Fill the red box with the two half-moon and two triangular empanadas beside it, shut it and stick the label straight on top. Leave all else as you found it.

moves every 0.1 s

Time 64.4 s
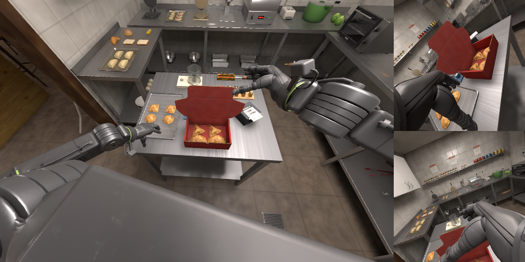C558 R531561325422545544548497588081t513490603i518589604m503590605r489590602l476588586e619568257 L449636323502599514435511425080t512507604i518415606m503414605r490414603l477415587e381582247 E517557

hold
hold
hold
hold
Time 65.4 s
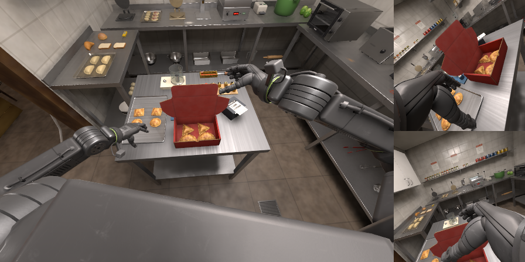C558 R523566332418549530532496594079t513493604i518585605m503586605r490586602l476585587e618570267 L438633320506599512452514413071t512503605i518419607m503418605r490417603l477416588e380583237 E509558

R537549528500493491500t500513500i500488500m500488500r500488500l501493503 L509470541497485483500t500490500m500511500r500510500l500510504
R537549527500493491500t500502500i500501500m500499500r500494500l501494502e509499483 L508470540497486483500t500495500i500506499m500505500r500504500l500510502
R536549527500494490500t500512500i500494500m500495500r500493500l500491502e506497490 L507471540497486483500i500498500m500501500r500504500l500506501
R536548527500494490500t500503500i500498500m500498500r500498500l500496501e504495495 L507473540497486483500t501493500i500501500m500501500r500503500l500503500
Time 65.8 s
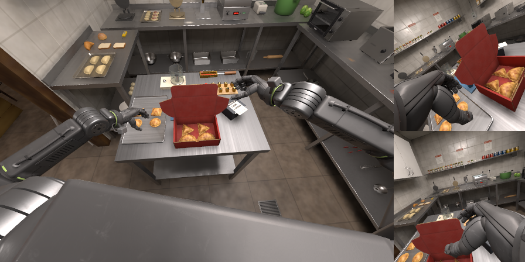C558 R534584341421557523523493597057t513505605i518575606m503575605r490573602l477576591e621570260 L441623334524597510471517406050t512492605i518427606m503430605r490428603l477428592e380585248 E509558

R536548528500494490500t500504500m500495500r500497500l500497500 L508475542497485483500t500499500i500502500
R535547529500494490500t500503500i500499500m500498500l500499500 L508478544497485482500i500502499
R532546533500493490500t501521496i500490499m500494499 L508482545497485482500i500502500
R527542539501493489500t500499500i500499500m500498500 L508486546497485482500t500501500i500503500
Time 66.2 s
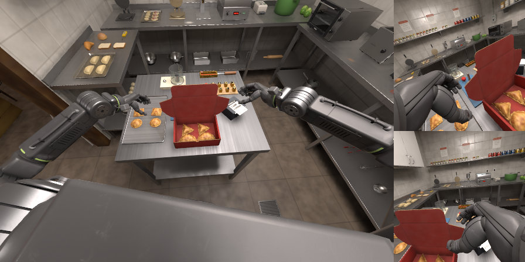C558 R548602352427566516514491599041t513516604i518568606m503570605r490569602l477571592e621569262 L444614350543590512493517402048t513490605i518428605m503431605r490431603l477429592e384589259 E509558

R516532548501493489500i500501500 L509492546497485483500t500495500i500502500m500501500
R503521555501493489500i500504500 L510498544497486485500t500500499
R487515554500493490500t500495500 L514507537498489487500t500501500i500501500
R476514547500494492500 L517515528499492491500
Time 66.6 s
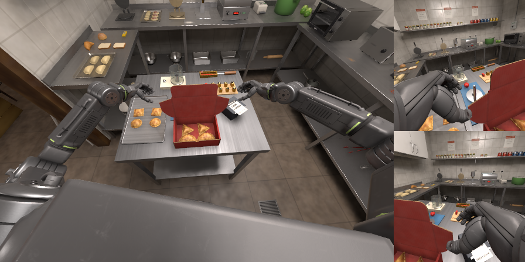C558 R551612369434575511504489599046t513510605i518569605m503569605r490569602l477571592e611570275 L448613366556581517512512401046t513489604i517430605m503432605r490431603l477429592e393598269 E509558

R470520530500496494500 L520522516499495494500i500501500
R471524514e471509524 L519523507
R479519503 L514515501
L508508499
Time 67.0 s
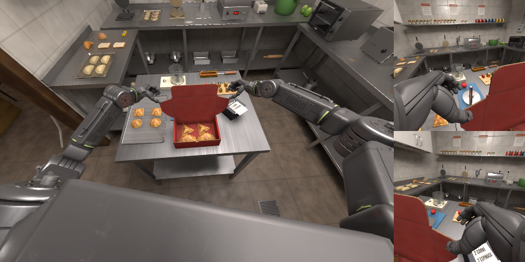C558 R542619377438578508500489599046t513510604i518569605m503569605r490569602l477571592e602573284 L454620370560578518516510402047t512490605i517431605m503432605r490431603l477429592e400604272 E509558

hold
hold
hold
hold
hold
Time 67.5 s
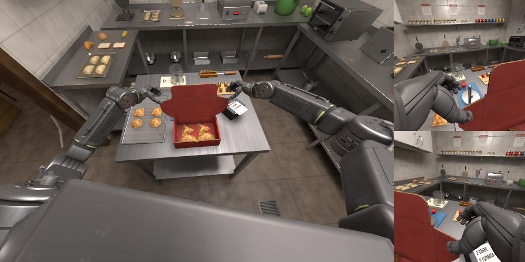C558 R541620377438578508500489599046t513510604i518569605m503569605r490569602l477571592e601573284 L455620370560578519517511402047t512490605i517431605m503432605r490431603l477429592e401605272 E509558

hold
R500498497
R500498497
R500498497
hold
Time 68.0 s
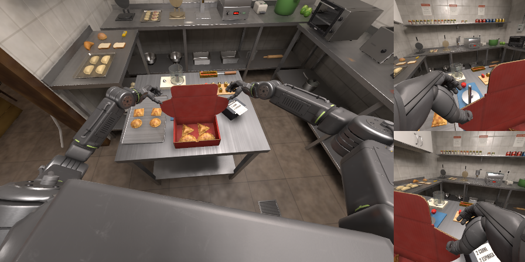C558 R541620377438578509500489599046t513510604i518569605m503569605r490569602l477571592e601573284 L455620370560578519517511402047t512490605i517431605m503432605r490431603l477429592e401605272 E509558

hold
R493507497t500503500i500498500m500498500r500498500l500499500 L507507499t500498500i500502500m500502500r500502500l500503500
R487516497t500505500i500495500m500495500r500495500l500496500 L513515499t500495500i500505500m500505500r500505500l500506500
R483521497t500505500m500495500r500495500 L517521500
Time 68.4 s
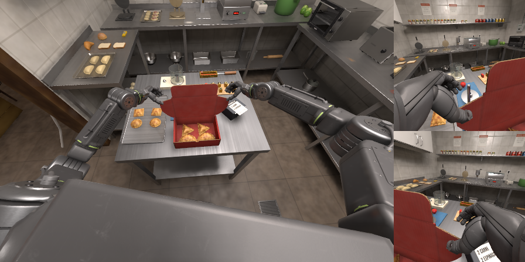C558 R539622377438578509500489599042t513512605i518567605m503567605r490567602l477569592e600574285 L457622370560578518517511402043t513489605i517433605m503434605r490432603l477432592e402606272 E509558

R484520497t500505500i500495500m500495500r500495500l500496500 L516520500t500496500i500505500m500505500r500505499l500506500
R487516497t500504500i500495500m500495500r500495500l500496500 L513516500t500496500i500505500m500505500r500506499l500506500
R490512497t500504500i500495500m500495500r500495500l500496500 L510512499t500496500i500506500m500505500r500505500l500506500
Rt500504500i500495500m500495500r500495500l500496500 Lt500496500i500505500m500505500r500505500l500506500
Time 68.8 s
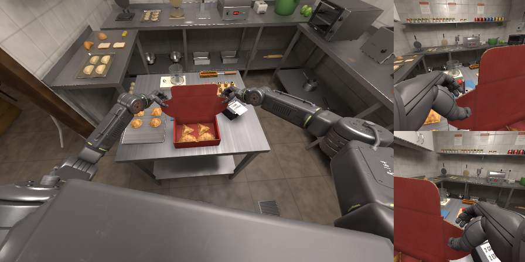C558 R535628376438578508500489599032t513517605i518561605m503561605r490562602l477565592e597577286 L461628371560578518517510402033t513484605i517439605m503439605r490439602l476439592e406610272 E509558

Rt500504500i500495500m500495500r500495500l500496500 L503502498t500495500i500506500m500505500r500504500l500505500
R499500498t500504500i500495500m500495500r500495500l500496500 Lt500495500i500506500m500505500r500505500l501505500
Rt500504500i500495500m500495500r500495500l500496500 Lt500495500i500506500m500505500r500505500l501505500
Rt500505500i500495500m500495500r500495500l500495500 Lt500495500i500506500m500505500r500505500l500505500
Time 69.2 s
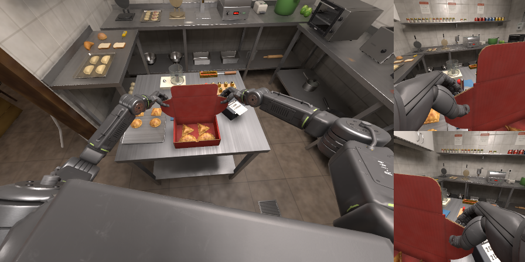C558 R534629377438578509500489599020t513522605i518555605m503554605r490555602l477559592e596577286 L462629371560578518517511402020t513478605i517447606m503446605r490445602l477446592e407610272 E509558

Rt500505500i500495500m500495500r500495500l500495500 Lt500495500i500506500m500505500r500505500l500505500
Rt500505500i500495500m500495500r500494500l500495500 Lt500494500i500506500m500505500r500505500l500505500
Rt500505500i500495500m500495500r500494500l500494500 Lt500494500i500506500m500505500r500505500l500505500
Rt500505500i500494500m500494500r500494500l500494500 Lt500494500i500506500m500505500r500505500l500505500
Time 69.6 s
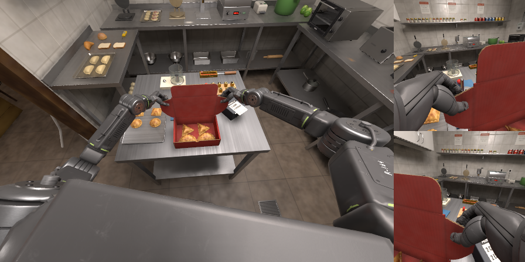C558 R534629377438578508500489599008t513528605i518549606m503548606r490548602l477553592e596577286 L462629371560578518517511402007t513472605i517453606m503452605r490451602l477452592e407610272 E509558

Rt500505500i500494500m500494500r500494500l500494500 Lt500494500m500505500r500505500l500504500
Rt500505500i500494500m500495500l500494500 Lt500494500m500505500r500505500
Rt500505500m500499500l500495500 Lt500494497i500504498m500501499r500508500l500505500
Rt500508497i500495498m500498498r500498499l500492500 Lt501485494i499508497m500502498l501501500
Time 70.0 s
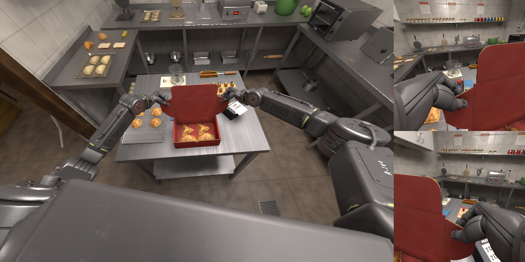C558 R534629377438578509500489599000t513531605i518543606m503544606r489543603l476546592e596577286 L462629371560578518517511402000t513469606i518457606m503457606r490457603l476456592e407610272 E509558

Rt501517493i499492496m500496497r500497499 Lt502477489i499512495m500503497r500503498l501502499
Rt502523488i499489494m500494496r501496498 Lt503476489m500504498r501504498l501502499
Rl502498499 Li499512495l500501500
Rt502524489i498487494m501494498 Li498513494r501504498
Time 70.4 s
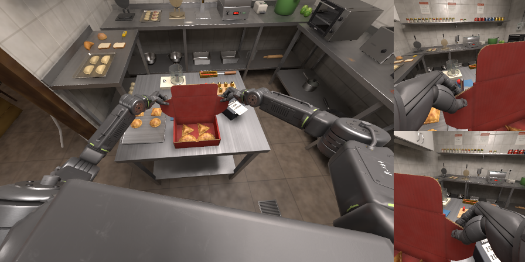C558 R534629376438578508500489599000t513532604i519543605m503542604r490542602l476540592e596577286 L462630371560578518516511402000t513468604i518457606m503457604r489458603l476458592e407610272 E509558

R500499497499503500500r500498499l501499499 L500499498499497500500t502478490m501504498
R500499494496509500500t502523490r500499499 L501499496497490500500l501501500
R499499492494516500500 L502499493495484499500
R498499490493520501500 L503499491494479498500
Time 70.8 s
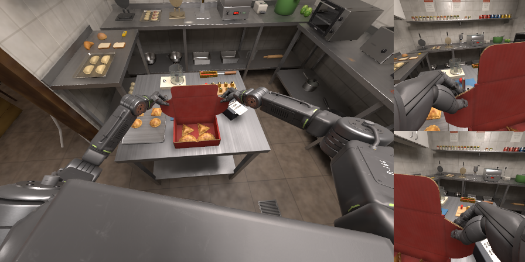C558 R534629375439579510508493599000t514531605i522541605m504541605r490542602l477541592e597576286 L462630370558579521525508403000t514469605i522460605m504458604r490458602l477457592e409612271 E509558

R498499489494523502500e501516493 L504499490494478497500
R498499489495524503500 L505499489494477496500m500502499l501503499
R497499489495524504500 L505499489495477495500
R497500488496524505500m500496498l502498499 L505500488496476494500
